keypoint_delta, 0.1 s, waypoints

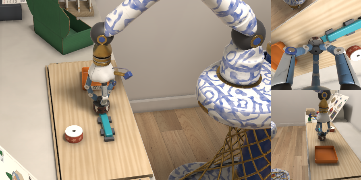R -68 945 1226, 0 100 0, -70 0 -71, 23, tips 0 -19 146, 17 9 146, -17 10 146. Base. Camera 1019, 3 59 80, 100 -5 0

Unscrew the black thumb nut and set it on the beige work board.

R500499500471501497530501502t500512495i486490492m517491491 B500500500
